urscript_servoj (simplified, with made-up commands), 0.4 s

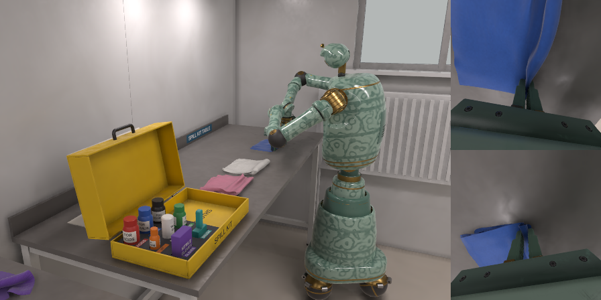R joints 110 18 -121 114 -114 71 -12, 403 -61 17, 4 0 -100, -100 4 -4, 10. L joints 60 27 -65 115 108 -136 33, 414 98 15, 4 0 -100, -100 3 -4, 5. Torso joints 289. Base. Camera -260 2138 667, 41 -86 -30, -90 -43 -1
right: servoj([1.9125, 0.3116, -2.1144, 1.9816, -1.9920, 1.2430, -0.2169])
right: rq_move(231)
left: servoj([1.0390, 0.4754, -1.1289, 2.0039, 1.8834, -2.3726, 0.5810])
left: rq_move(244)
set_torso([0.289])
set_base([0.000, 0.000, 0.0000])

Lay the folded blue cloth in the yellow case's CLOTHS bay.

right: servoj([1.8827, 0.3215, -2.0954, 1.9065, -1.8713, 1.2534, -0.3546])
right: rq_move(196)
left: servoj([1.0383, 0.4750, -1.1282, 2.0011, 1.8834, -2.3723, 0.5787])
left: rq_move(251)
